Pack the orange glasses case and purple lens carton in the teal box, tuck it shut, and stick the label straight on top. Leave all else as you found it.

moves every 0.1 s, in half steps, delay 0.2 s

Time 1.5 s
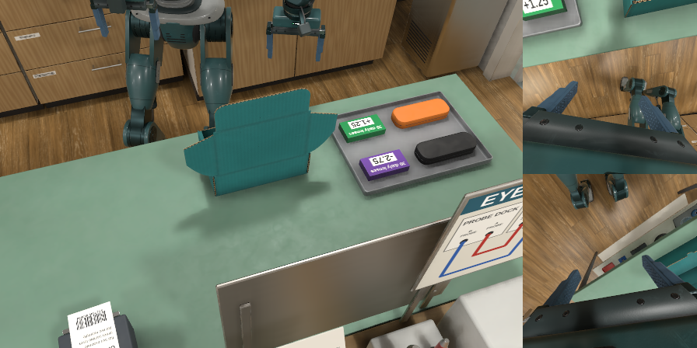C553 R424679483500600499600500491110e355635512 L519707497499600501400499510110e561665558

hold
B503502505
B509506516
B518511532
B526516546
B532521557
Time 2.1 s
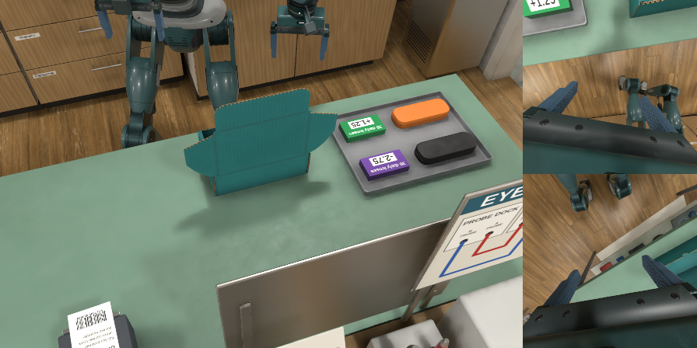C553 R431679479501600499600499496110e361635504 L525706498500600500400500504110e564665560

B535524564
B537525567
B536524566
B534522562
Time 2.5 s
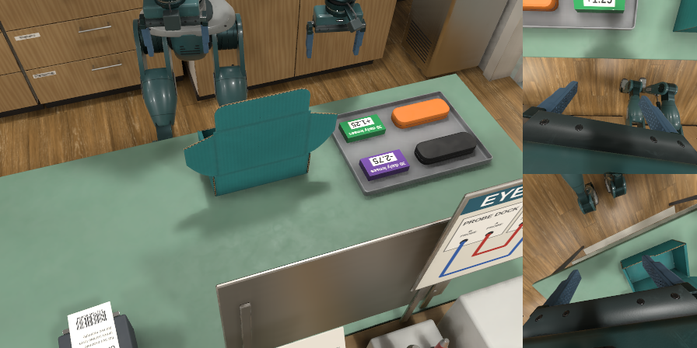C553 R461679466501600499599500515110e387635477 L550707502499600500401499485110e576665571

B529519553
B522515541
B513509525
B505503510
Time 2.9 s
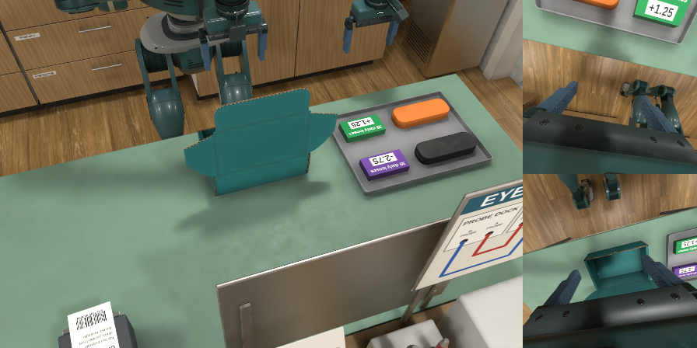C553 R487679459500600500595500530110e409635461 L569707508499600500404499470110e583665580

hold
hold
hold
hold
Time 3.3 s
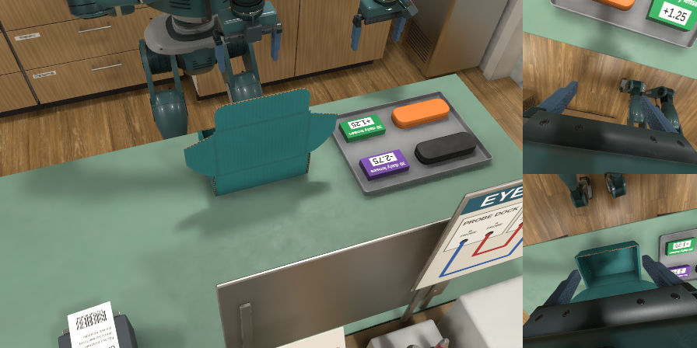C553 R491679459501600499594500533110e417635456 L572707511499600500405499468110e585665583

hold
hold
hold
L504502497500502500500
L509504494498508502500
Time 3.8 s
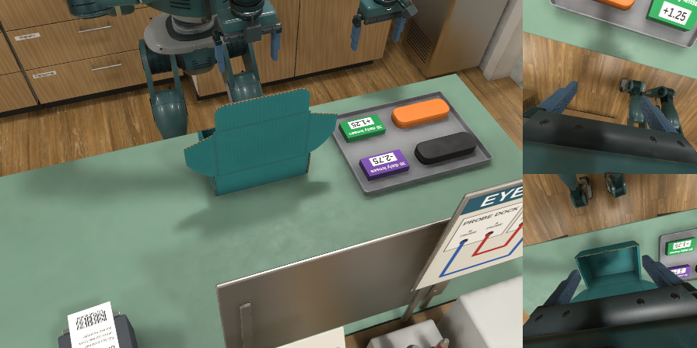C553 R492679459501600499594500533110e417635456 L572707511499600500405499468110e585665583

L515506491497512505500
L522508486495516505500
L526512483495522505500
L527516479493528507500e504530489
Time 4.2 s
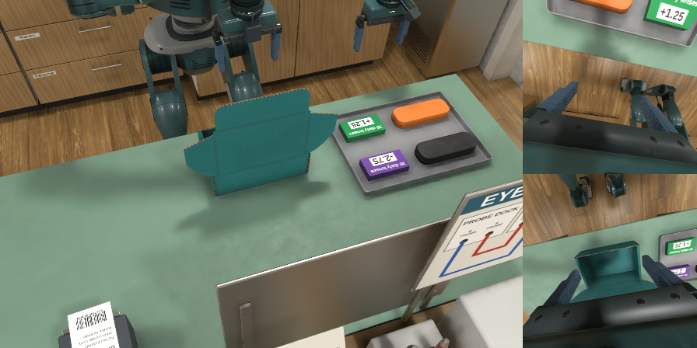C553 R492679459501600499594500533110e417635456 L575708509497600499403497474110e585667583

L532518474493534507500e505534483
L533522468493538505500e505530473
L530524464492542503500e505528469
L530524462492546503500e504528465
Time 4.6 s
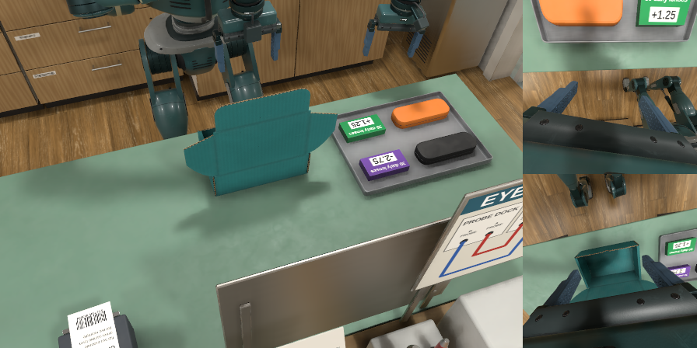C553 R492679459501600499594500533110e417635456 L581712504491599495400491498110e586673581

L529524458492550501500e503524461
L529524454492554499500e504516453
L526520451493556497500e503510449
L524514451495554493500e501508449
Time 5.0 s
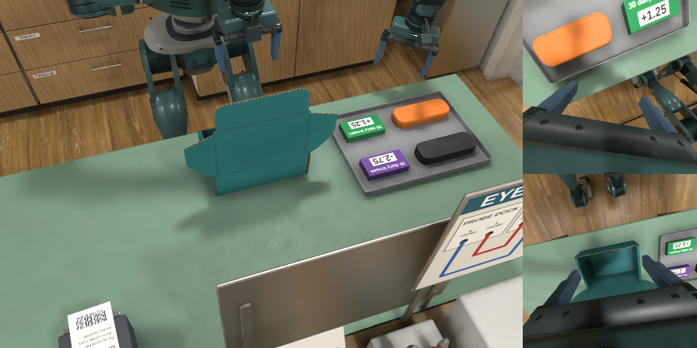C553 R492679459501600499594500533110e417635456 L588717495486599494407489535110e587679572

L522510454494554491500e501498449
L523506455496552490500e500490453
L523498459498550490500e498486456
L522494464500546490500e498482454
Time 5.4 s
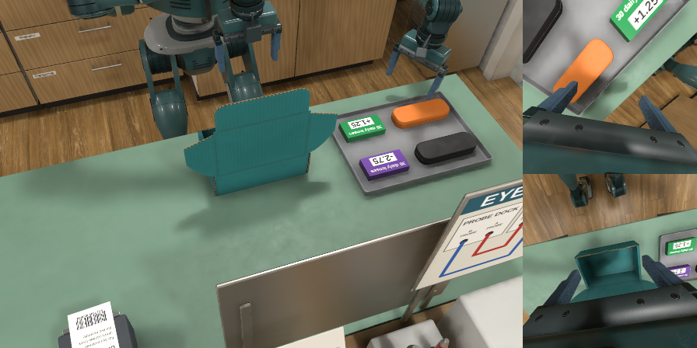C553 R492679459501600499594500533110e417635456 L594720484488599495429495571110e587680561

L523490468500540488500e497482462
L520488472500534488500e497484470
L517488479503528491500e496484476
L514490485501520494500e497488484
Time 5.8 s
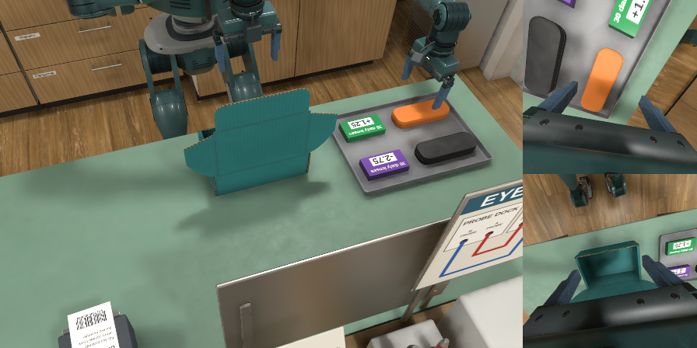C553 R492679459501600499594500533110e417635456 L599718475496600499459500591110e587676549

L508492490501512494500e498492490
Le499494496
L502500500500502500500
hold
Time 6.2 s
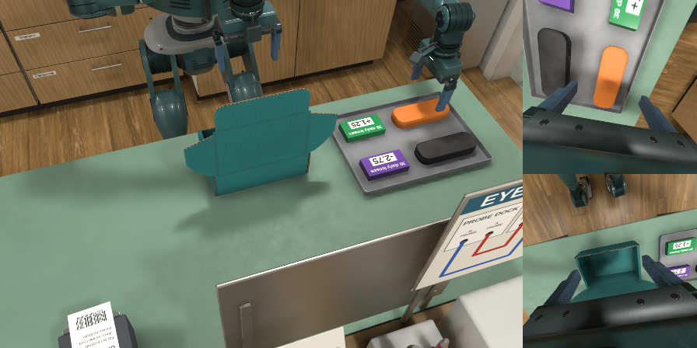C553 R492679459501600499594500533110e417635456 L601716473500600500469500595110e586674546

L500500500
hold
hold
R473502484502516500460 L500516500500500500469
R448504466506532497460 L500532500
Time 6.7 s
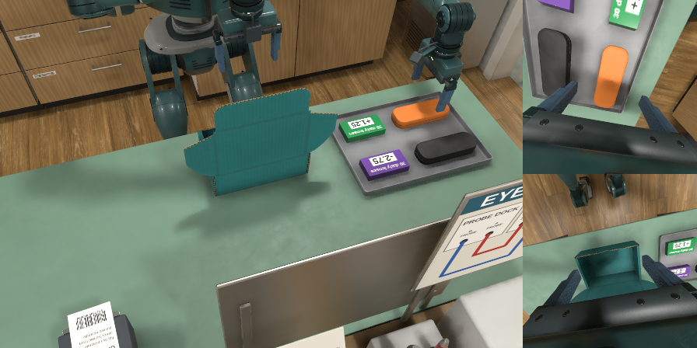C553 R492679459501600499594499533110e417635456 L601716473500600500470500595110e586674546

R438504458508538497460 L500536500
R438504460508538497460 L502534498
R441504462508536497460 L502536500
R441504462506536497460 L500536500
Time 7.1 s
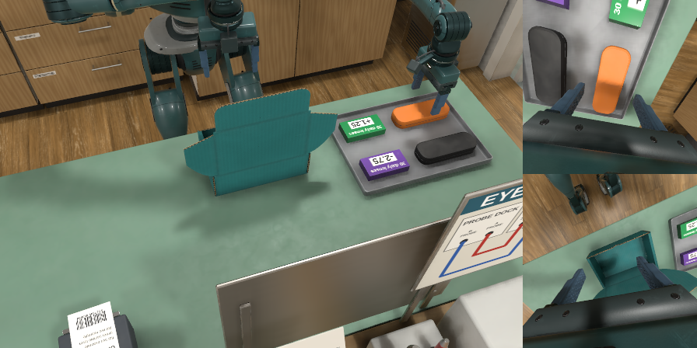C553 R481680452503600503599497510088e407637454 L601723473500600500470500595082e586676546

R441504462506536499460e442504504 L502534498
R441504462508536499462 L502534500
R447502461508538497500 L500530500
R455504463506534497500 L500524500
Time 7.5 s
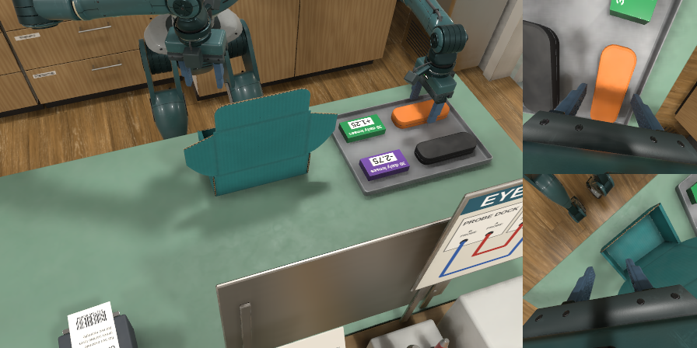C553 R466681442508599508597494478047e389640454 L602732473500600500470500595079e586679546

R474502476504520499500 L500514500
R493502493500506500500 L500504500
R500500500
L500500500500500500461
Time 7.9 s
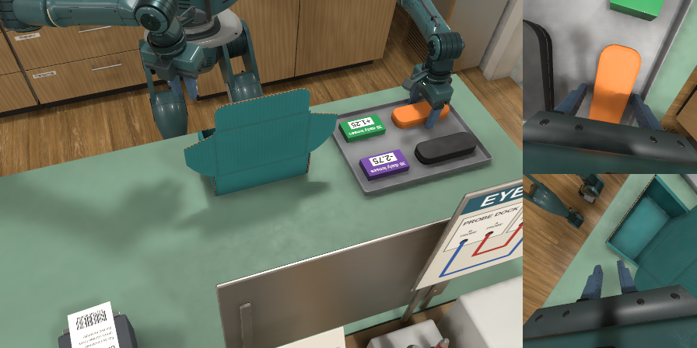C553 R460681437511599509592494462027e384642455 L602735473500600500470500595079e586680546

hold
R500500500
hold
hold
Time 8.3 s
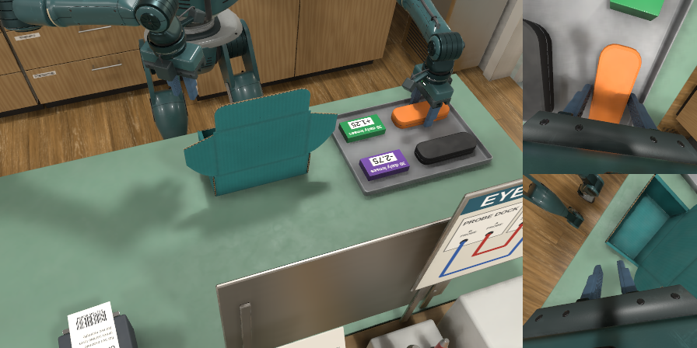C553 R460681437511599509592493462027e383641455 L602735473500600500470500595060e586680546

hold
R498500498502504500500 L500494500
R489502482504516499500 L500464500
R478504465506530499500 L498432500
R479504459506536497500 L491420497
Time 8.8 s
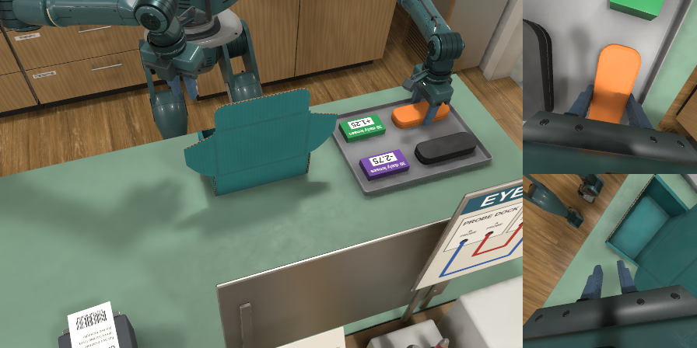C553 R459681436511599509591494459027e383642455 L602734473500600500470500595055e586679546

R487502458506536497500 L481426493
R496502456506538497500 L457448487
R507504456506538497500 L438472480e497488484
R513504455506536497500 L427484476
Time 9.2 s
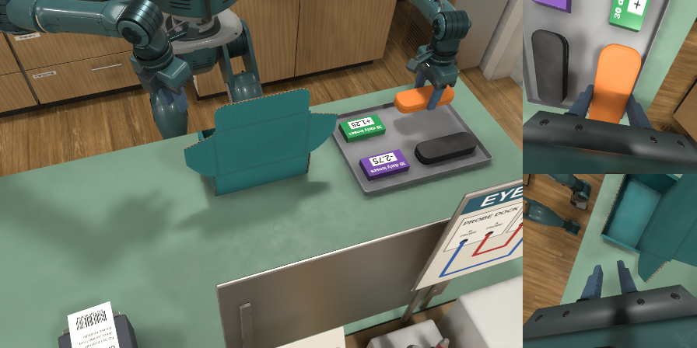C553 R456682428515598510579494439027e381643455 L600719472500600500470500595055e586675545

R518502454506536497500 L425488474
R521502456506536497500e533496492 L425492474
R521502456506538497500e533498492 L429492476
R522502454506538497500e534500494 L457494485
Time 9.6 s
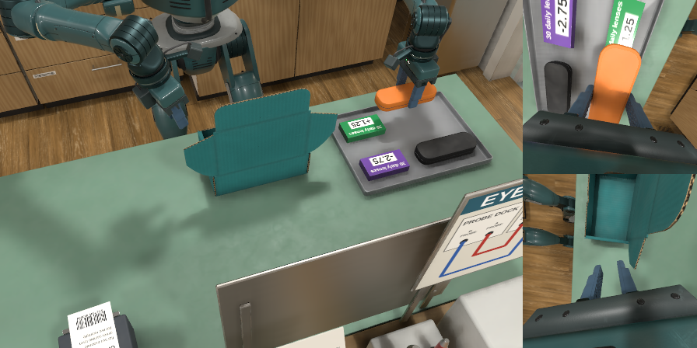C553 R459682417521597510555497417027e387644453 L582714467500600500470500595055e585674540

R521504458506534497500 L487498496
R514502475504520497500
L500500502
R498498498498502500500
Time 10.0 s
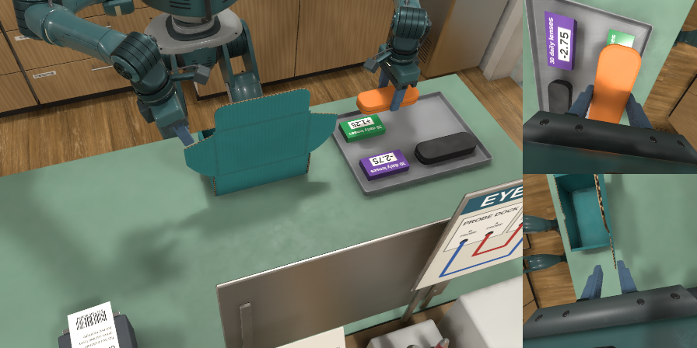C553 R463683408525596509533500406027e393644452 L574713464500600500470500595055e584674537

hold
hold
L457496485
R500500500 L414490470
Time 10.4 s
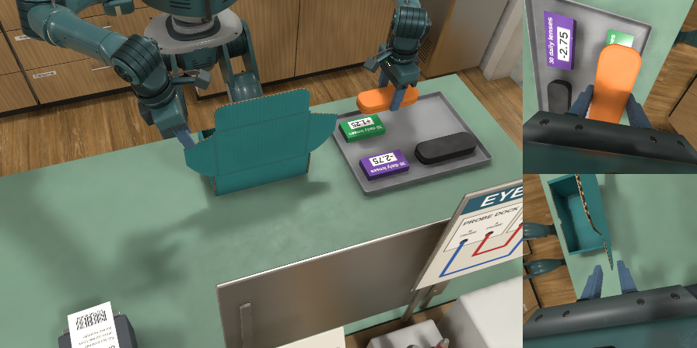C553 R463683407526596508530500405027e394644452 L574713464500600500470500595055e584674537

L399490467
L399492467500498500500
L401496466e470496444
L400498464e468478445
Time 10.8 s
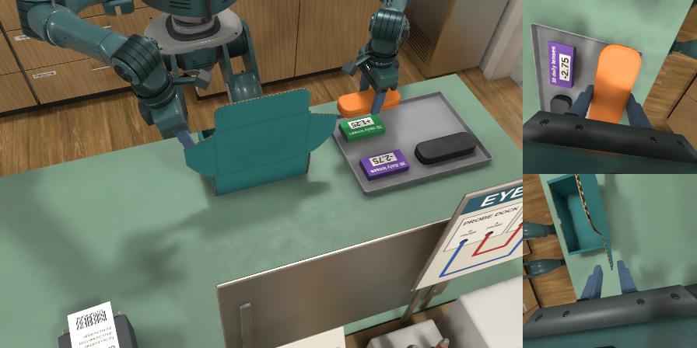C553 R463683407526596508530500405027e394644452 L559712459500600500470500595055e580675529

L400498464e462482442
L402500464e453494437
L402502464e449496440
L402502464
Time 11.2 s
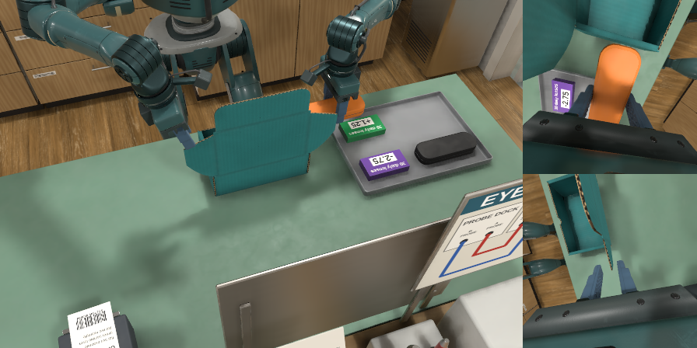C553 R463683407526596508530500405027e394644452 L537711451500600500469500595055e573672516

L400502464
L400502464
L402504464
L407510465
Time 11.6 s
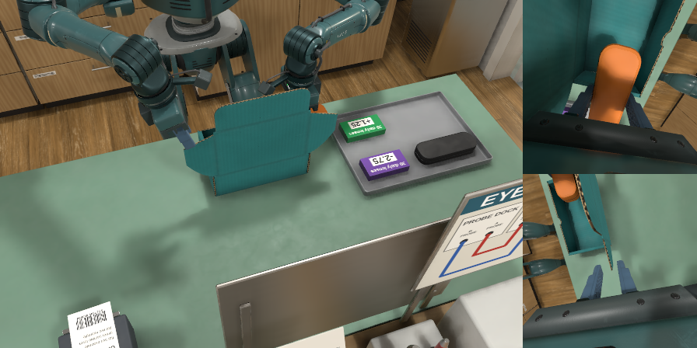C553 R463683407526596508530500405027e394644452 L515712443500600500469500595055e560672502

L429536474
L455564483
L480580491
L495580497e499534504
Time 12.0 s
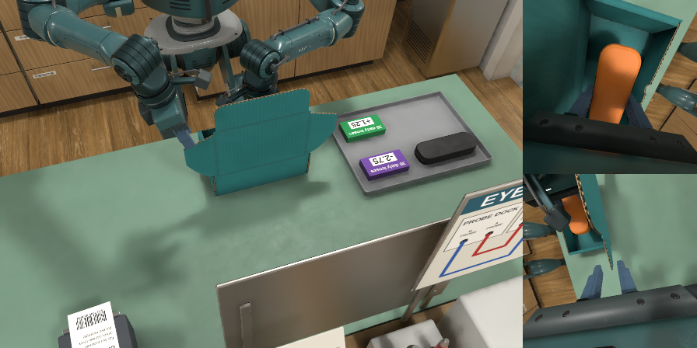C553 R463683407526596508530500405027e394644452 L495716436500600500469500595055e544673492

L500566500
L502546500500500500520
L500524500
hold
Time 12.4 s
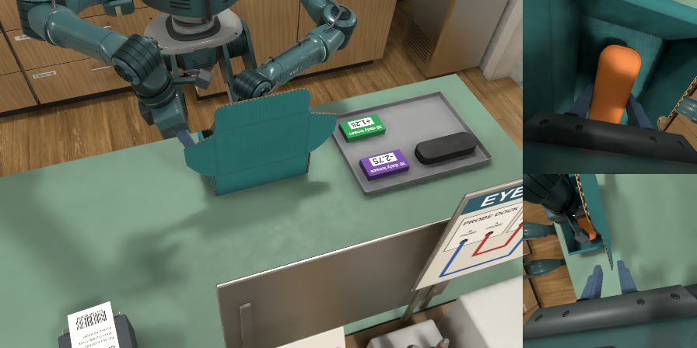C553 R463683407526596508530500405027e394644452 L493733435500600500469500595055e542681492

hold
L500492502
L502456502
L502416500
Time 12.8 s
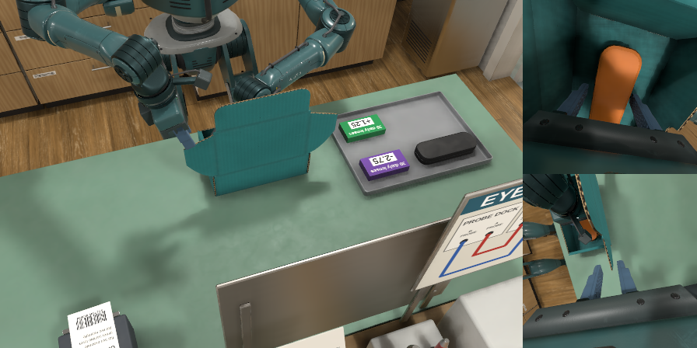C553 R463683407526596508530500405027e394644452 L493736435500600500469500595075e542682492

L507400503
L520410509500500500503
L551436515e542464519
L579466525
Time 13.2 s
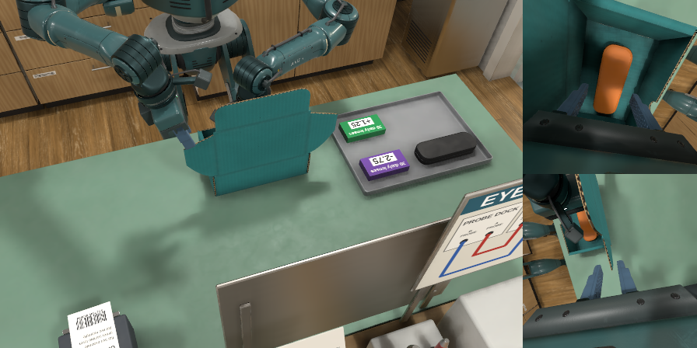C553 R463683407526596508530500405027e394644452 L494718436500600500469500595075e544673492

L592486529
L595496530
L595500530
L597502532
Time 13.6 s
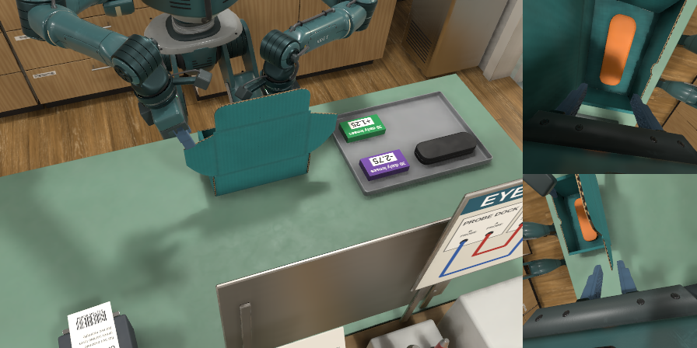C553 R463683407526596508530500405027e394644452 L509711440500600500469500595078e555671498

L597502530
L596500528e550494556
L597502524
L595506512
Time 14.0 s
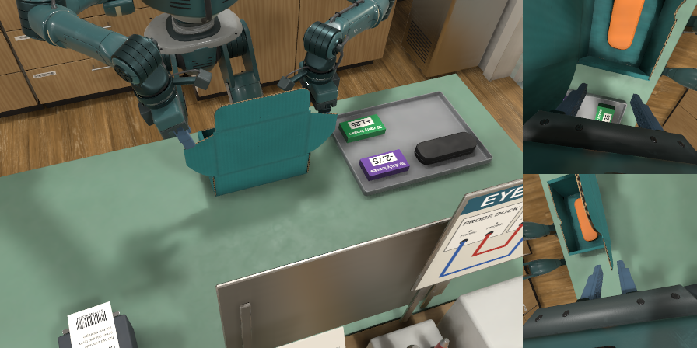C553 R463683407526596508530500405027e394644452 L530711447500600500469500595078e568672510

L594514490
L588520469
L579524450
L568528435
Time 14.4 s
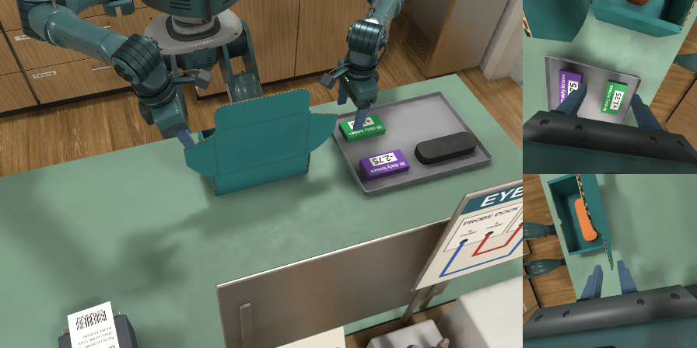C553 R463683407526596508530500405027e394644452 L552712449500600500469500595078e575672519

L561528431
L554526436
L537518455
L513506482
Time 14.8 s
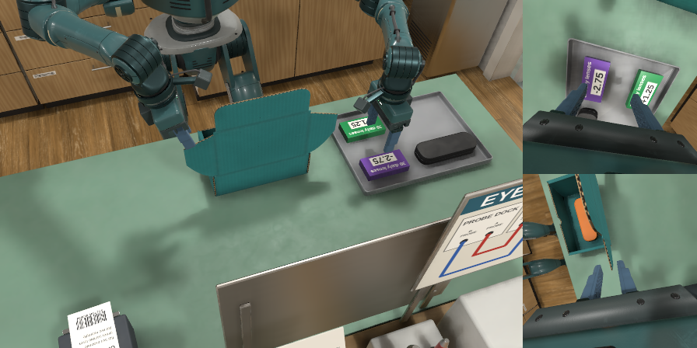C553 R463683407526596508530500405027e394644452 L568718437499600501469499595078e569673511

hold
hold
L500500498500500500500
hold
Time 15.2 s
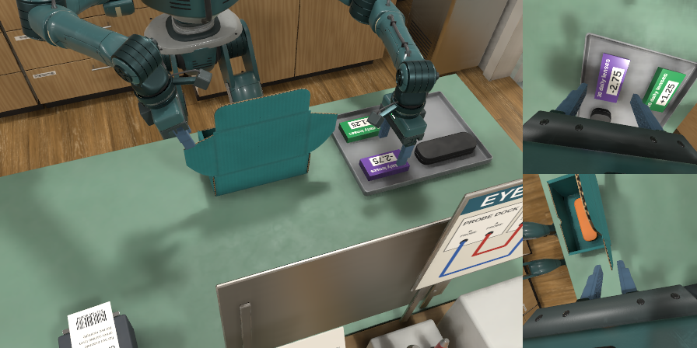C553 R463683407526596508530500405027e394644452 L573720431500600500469500595078e563672505

L498508498
L496532499
L493552497
L495556497
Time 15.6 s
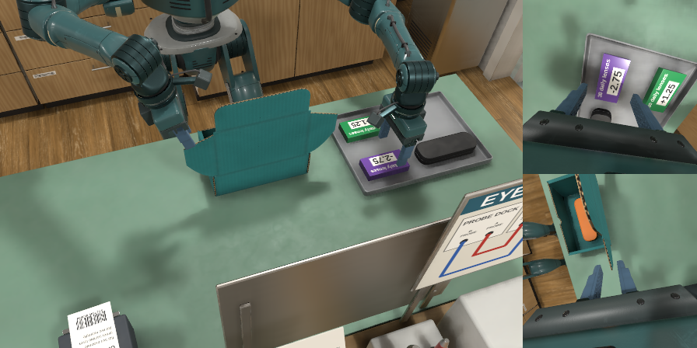C553 R463683407526596508530500405027e394644452 L573721431500600500469500595078e563672505

L496550499
L498538500e498512500
L500526500e500502500
L500512500e500500502
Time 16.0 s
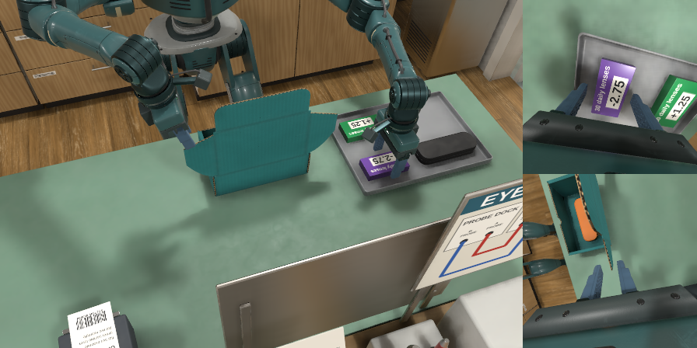C553 R463683407526596508530500405027e394644452 L572733430500600500469500595078e562678505

Le500502502
hold
L500500500500500500461
hold
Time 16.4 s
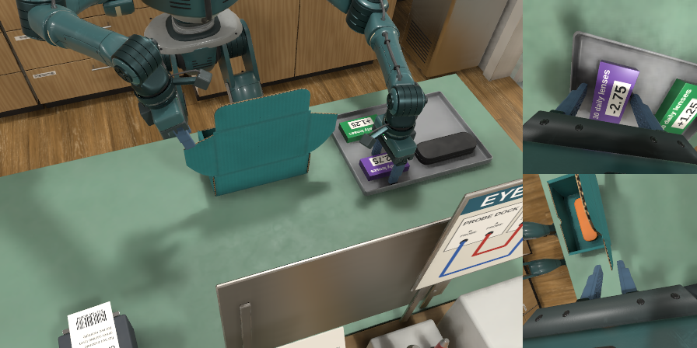C553 R463683407526596508530500405027e394644452 L572736430500600500469500595078e562678505

hold
L500500500
hold
hold
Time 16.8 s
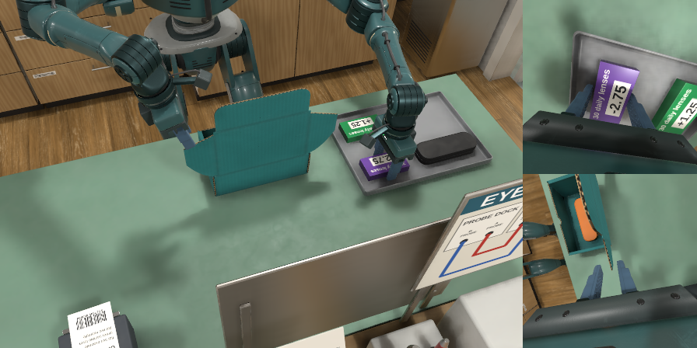C553 R463683407526596508530500405027e394644452 L572736430500600500469500595056e562679505

L500492500
L500464500
L500438500
L498426502
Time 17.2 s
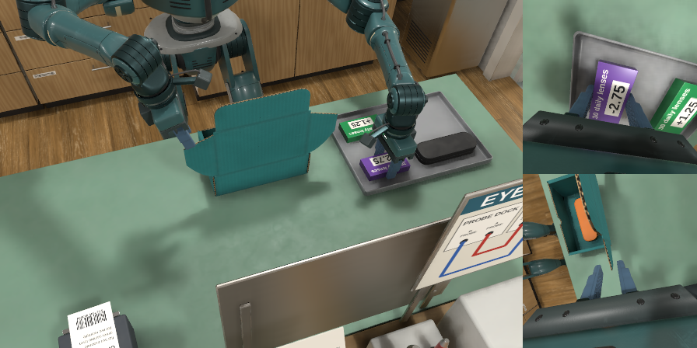C553 R463683407526596508530500405027e394644452 L572735430500600500469500595054e562678505

L493432507
L481446521
L477462530
L487480520
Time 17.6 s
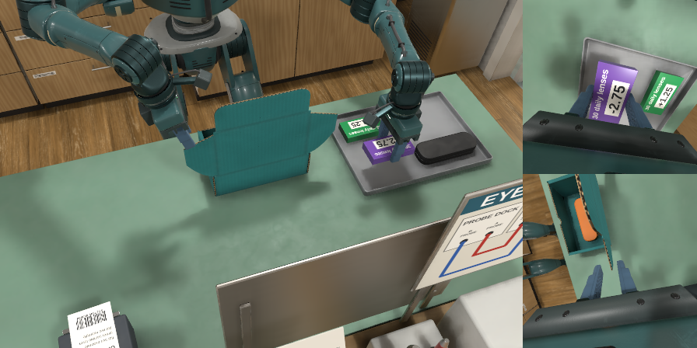C553 R463683407526596508530500405027e394644452 L571720432500600500469500595054e564672506

hold
hold
hold
L498500500
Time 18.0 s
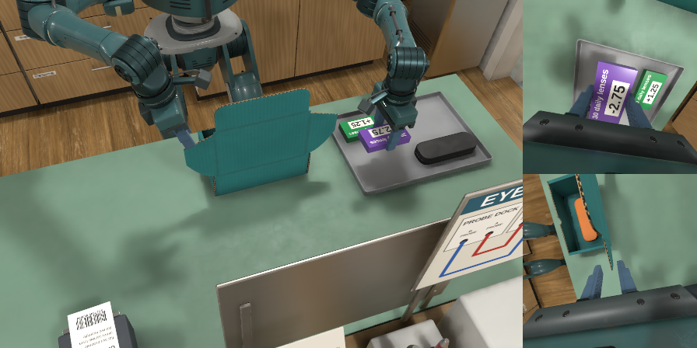C553 R463683407526596508530500405027e394644452 L568716435500600500469500595054e568671510

hold
L481494521
L458486552
L441480567e539502550
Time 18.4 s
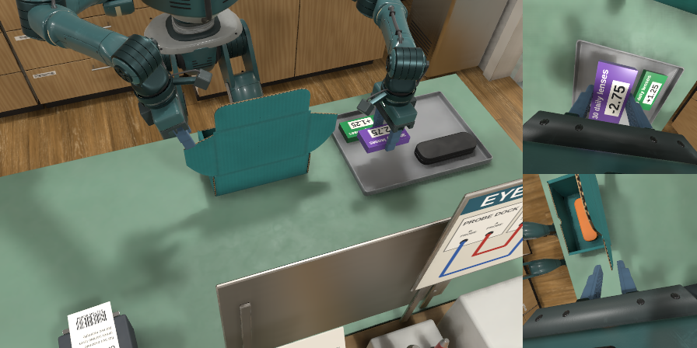C553 R463683407526596508530500405027e394644452 L566715437500600500469500595054e569672511

L430480565e529494540
L418486545
L410492522
L404496498
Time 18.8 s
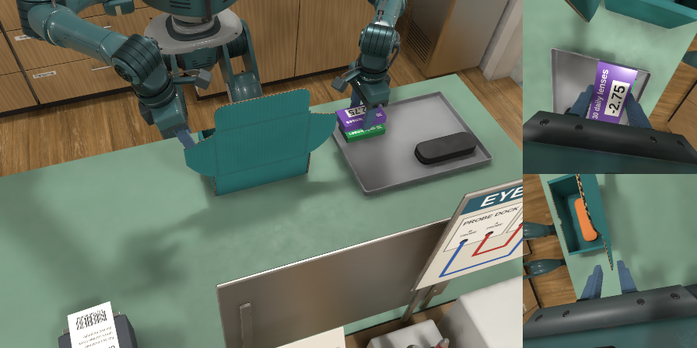C553 R463683407526596508530500405027e394644452 L553712449500600500469501595054e575672519

L404500482
L406500474
L406502472
L407502469
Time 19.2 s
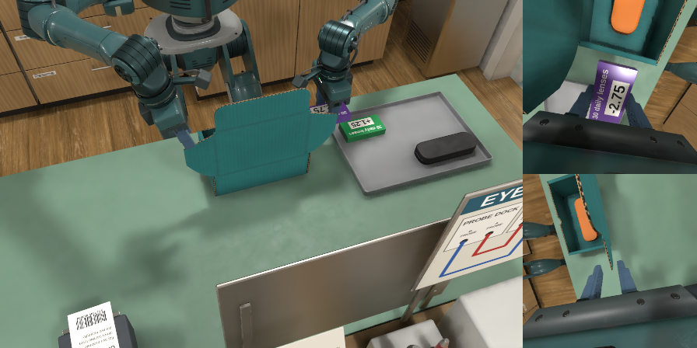C553 R463683407526596508530500405027e394644452 L532712448500600500469500595054e571672513

L410502471
L408502471e442492455
L406502472
L414514472
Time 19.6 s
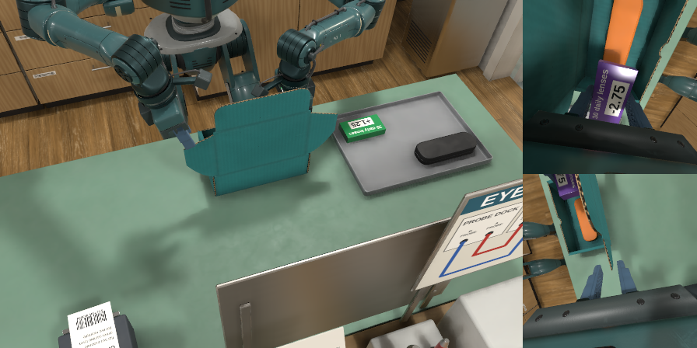C553 R463683407526596508530500405027e394644452 L509712441500600500469500595054e555672498

L425530476
L451550484
L478566492
L496564499
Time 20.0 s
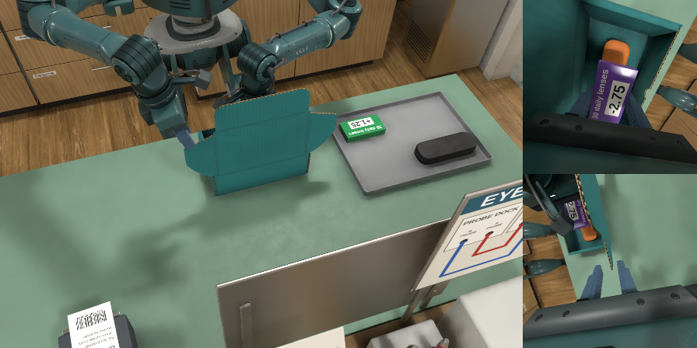C553 R463683407526596508530500405027e394644452 L493719435500600500469500595054e542674491

L502546500500500500521
L502526500
hold
hold
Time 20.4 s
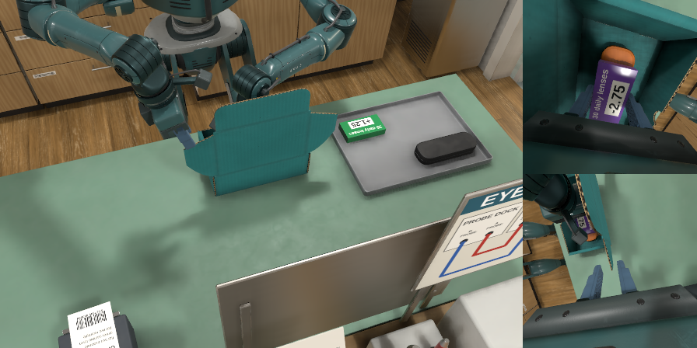C553 R463683407526596508530500405027e394644452 L493729435500600500469500595059e542679492

hold
L500470500
L502426502500500500472e506458499
L515406506498500502500e517452503
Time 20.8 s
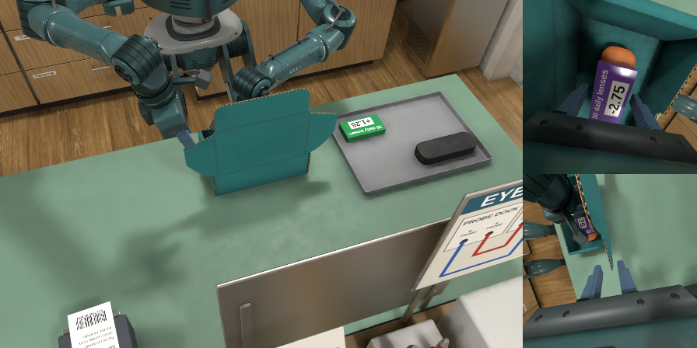C553 R463683407526596508530500405027e394644452 L493727435500600500469500595075e542679492

L536412510497500507460e537460516
L555424515498500511462
L566434519496500513500
L573438522496502515500
